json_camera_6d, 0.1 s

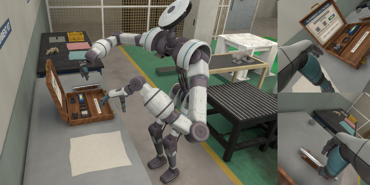R -463 -136 1860, -4 87 49, -58 -42 70, 47, tips 21 24 153, 30 91 154, 5 91 154. L -164 97 1385, -22 85 49, 97 23 3, 119, tips 22 14 152, 30 -130 154, 6 -130 154. Base. Camera 950, 4 -87 -49
{"right": {"position": [-0.463, -0.136, 1.860], "rotation": [-0.814, 0.251, -0.523, -0.579, -0.418, 0.700], "gripper": 0.047, "thumb": [0.021, 0.024, 0.153], "index": [0.030, 0.091, 0.154], "middle": [0.005, 0.091, 0.154]}, "left": {"position": [-0.164, 0.097, 1.385], "rotation": [0.083, -0.480, 0.873, 0.972, 0.231, 0.034], "gripper": 0.119, "thumb": [0.022, 0.014, 0.152], "index": [0.030, -0.130, 0.154], "middle": [0.006, -0.130, 0.154]}, "base": [0.000, 0.000, 0.000]}

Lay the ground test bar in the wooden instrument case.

{"right": {"position": [-0.466, -0.119, 1.897], "rotation": [-0.899, 0.192, -0.393, -0.436, -0.464, 0.771], "gripper": 0.046, "thumb": [0.021, 0.025, 0.153], "index": [0.030, 0.091, 0.154], "middle": [0.005, 0.091, 0.154]}, "left": {"position": [-0.164, 0.097, 1.385], "rotation": [0.083, -0.480, 0.873, 0.973, 0.230, 0.034], "gripper": 0.119, "thumb": [0.022, 0.014, 0.152], "index": [0.030, -0.130, 0.154], "middle": [0.006, -0.130, 0.154]}, "base": [0.000, 0.000, 0.000]}
